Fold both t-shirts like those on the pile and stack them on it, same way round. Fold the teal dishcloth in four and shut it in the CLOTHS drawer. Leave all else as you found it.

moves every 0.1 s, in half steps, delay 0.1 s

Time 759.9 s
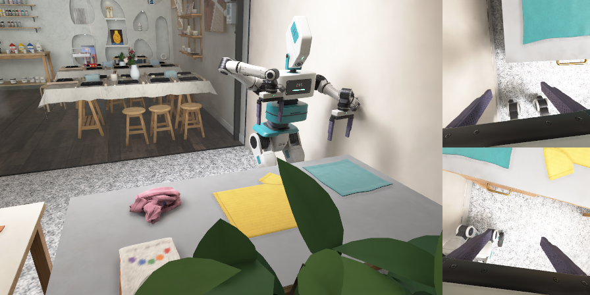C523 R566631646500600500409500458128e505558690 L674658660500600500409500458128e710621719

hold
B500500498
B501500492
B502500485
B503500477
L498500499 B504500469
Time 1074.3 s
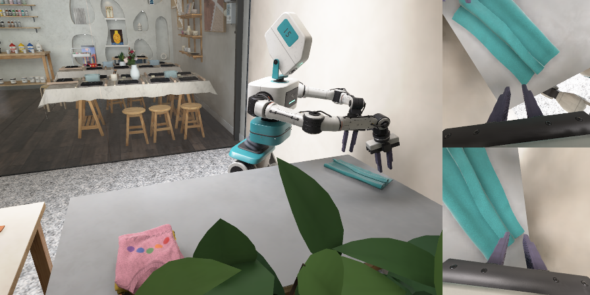C523 R696662566533594511594466499035e598599551 L672663621498600497400498500026e681604698

R476500515502520508500 L479500481495484497500
R473502516502520511504 L477500480493484496495
R473502516504522512500 L477500480493482496500
R472500517504524512504e497488498 L477500480493480496496
R468500515502526511500e499486497 L474500478492480497500
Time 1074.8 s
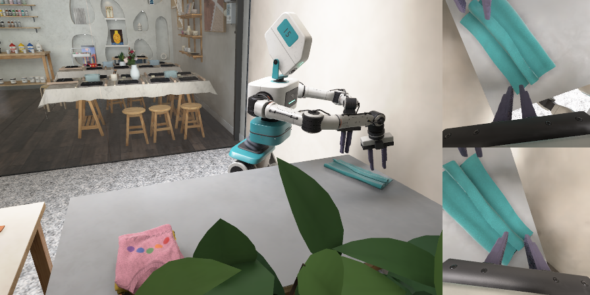C523 R689663570526596507595476479046e597597550 L666663616503600491401501483013e681605694

R468500515503528514504e502488501 L474500478491480496496
R468500515505528515500 L475500479492478495500
R468500515503528514505 L478500479492478495500
R468500512503530514500 L478498479491478496500
R466500511505530515504 L479498481491476496493
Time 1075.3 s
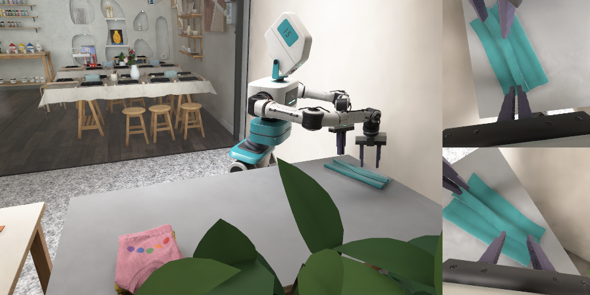C523 R681663574517598504589487456055e597595550 L660663610509598485406503465007e680606691

R468500512505530515500 L478500483491478496500
R469502511503530514500 L480504482492482497500
R470506506500526512500 L480508482492484497500e493502481
R469512504499522509500 L479514484492486497500
R471518505497518508500 L483518486493488500500
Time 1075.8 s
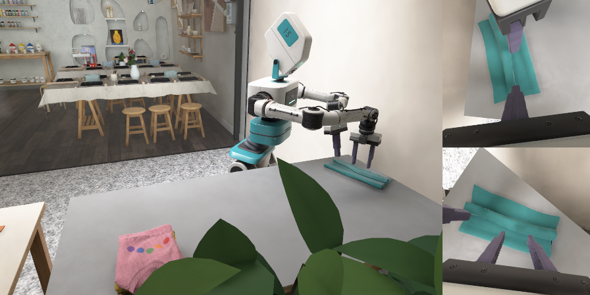C523 R672663577505600503573498432059e597595550 L654664605516597479415503447000e678607685

R473526501496518507500 L486520488493490500500
R481526500497516505500 L493520493496492499500
R490526501499512504500 L495518497498496499500
R496524499 L498518499498498499500
R499524502 L500518500
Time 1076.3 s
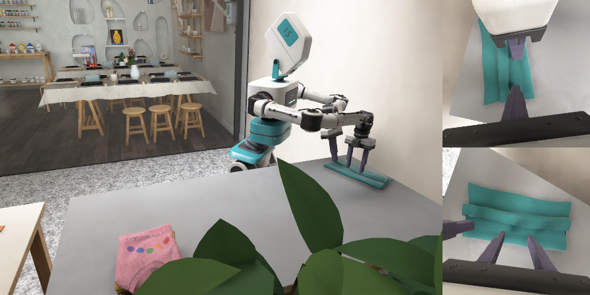C523 R666670577500600500561500421059e596597549 L651669603519595476420501439000e676611683

R500522500 L500518500
R500522500 L500516500
R500520500 L500514500
R500518500e503500502 L500514500
Re502498501 L505508503
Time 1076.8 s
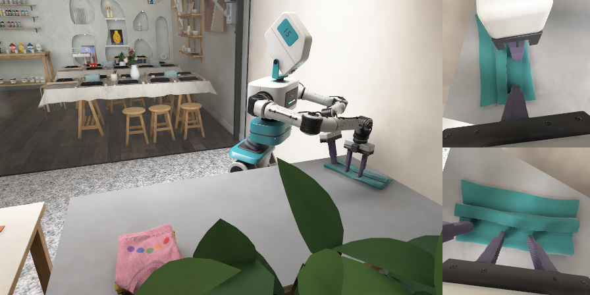C523 R666676577500600500561500421059e596600549 L651674603519595476421500439000e676613684

L512502508
L515500510
L516502513
L519502515
L521500516
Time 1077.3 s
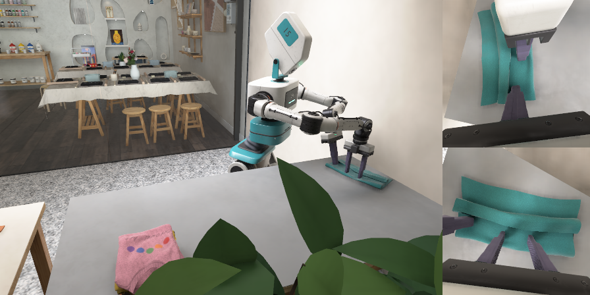C523 R666676577500600500561500421059e596600549 L653675605519595475421500439000e677614687

L522500517
L522502517
L522502517
L524500518
L524500518
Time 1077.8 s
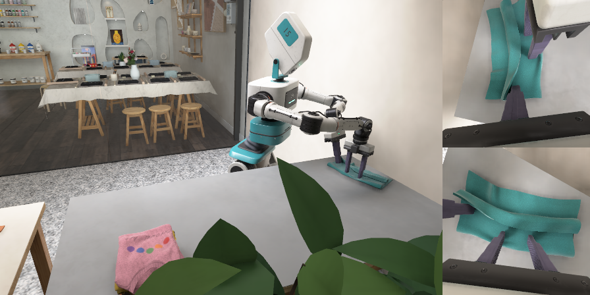C523 R666676577500600500561500421059e596600549 L660675610519595475421500439000e679613695

L524500518
L523500515
L522500514e506490520
L517500514
L516500513
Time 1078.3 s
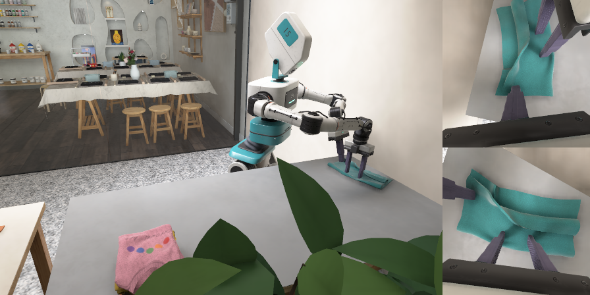C523 R666676577500600500561500421059e596600549 L666675614519595475421500439000e680612701

L515502510
L513502509
hold
L502500501
L500500500
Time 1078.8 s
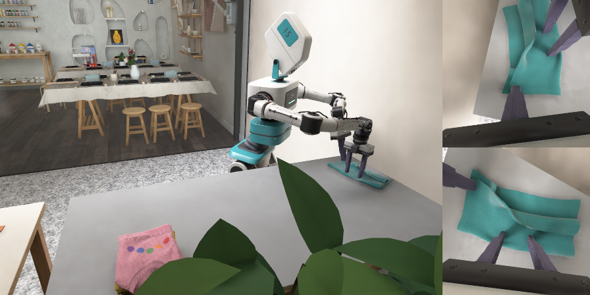C523 R666676577500600500561500421059e596600549 L669675617519595475421500439000e681612704

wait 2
R500498500500502500500 L500496500
R500490500500504500500 L500492500502500501510
R500486500500504500500 L500490500502500501507
R500484500500504500500 L500488500502500501508
R500482500500504500500 L498488499
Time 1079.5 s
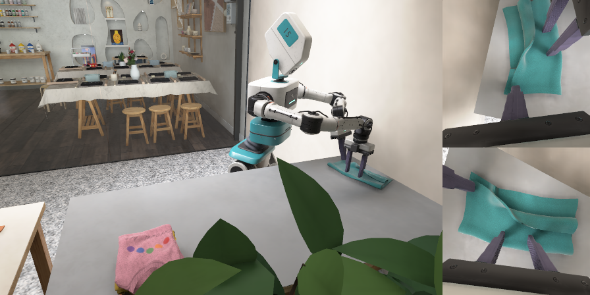C523 R666675577500600500559500420059e596599549 L669673617519595476421500439000e681611704

R501482498500506500500 L498488499502500501500
R502484497500514500500 L497488498502500501504
R503484495503522499500 L496488499503500502508
R505484492504526498500 L494488498503502502500
R508484488504528498497 L493488496504504501505
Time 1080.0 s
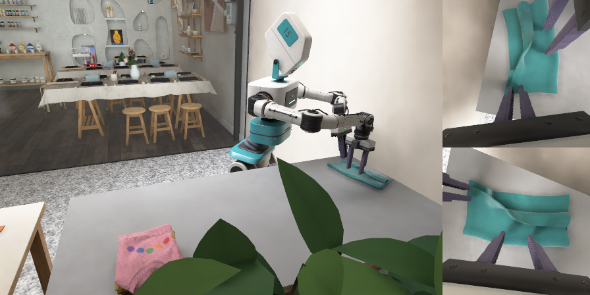C523 R666670576501600501550501413059e596598549 L668670617517596478421500439014e681609703

R510486485504528498500 L492488495506504502500
R512486479504530498500e498488496 L489488491509506501505
R514486476504530498500 L484490487509508501500
R515486474504530498500 L484490485509506501506
R518488473504532498500 L480488482507506500500
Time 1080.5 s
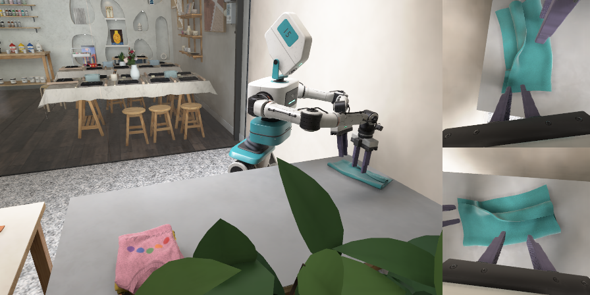C523 R669665571504600504521504402056e594595547 L665666614515598484417504444030e680606694

R518488473504532498500 L479490481507508500506
R516492475504530498500 L479492481509508501500
R515494474502532497497 L479494481509508501505
R514498476504532498500 L479496484509506501500
R513500477506532499500 L481498485507506500500
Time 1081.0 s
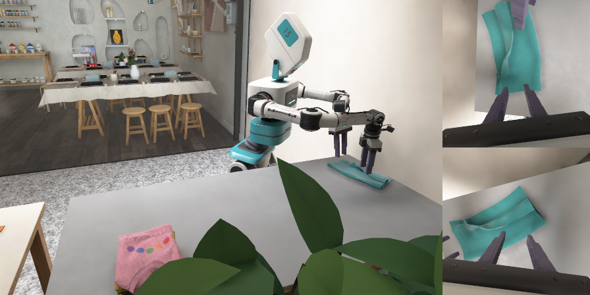C523 R673663564507600506493507400056e594595547 L660664610514599491414507450041e678604685

R513502480506530499500 L483500486508506498500
R512500482506530499500 L482500488508504498500
R510500481506530499500 L483500489506504499500
R510502481506530499500 L485502490506504499504
R511504483504528501497e501496503 L485504490506504499500
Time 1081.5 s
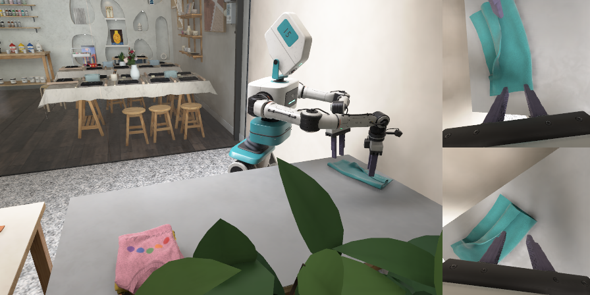C523 R677663558510599509464512408053e595597548 L654664606514599497411511455041e675603676

R511504483506528502500 L485504490506504499505
R511504483506526499500 L487504491506504499500
R508506484506524499500 L488504492506504499500
R508506484504524501500 L488504492
R509508487504524501500 L488504492503502499500
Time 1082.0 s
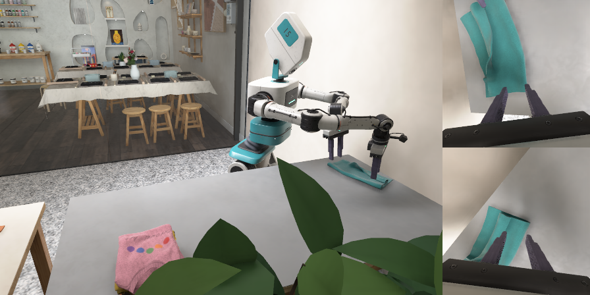C523 R680664553513598512441517421050e596597548 L651665603515599503410515459046e671603670

R509508487503522499500 L490506493506502499500
R509508487503520499500 L490506493506502499503
R508506488506518499500 L492506495503502499500
R505506492503516499500 L492506497503502499500
R502504494500510500500
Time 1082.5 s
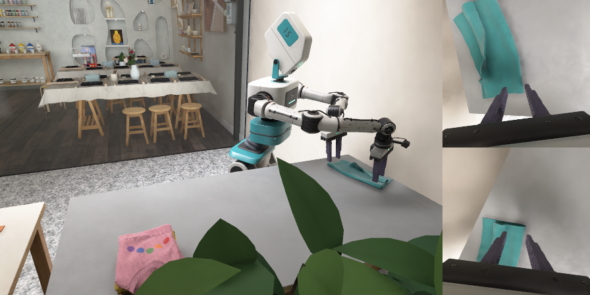C523 R682666550516598513425521437050e597599550 L648667601516599506409517462046e668603665

R501502498
hold
hold
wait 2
R500504500 L500504500
R500510500 L503510499
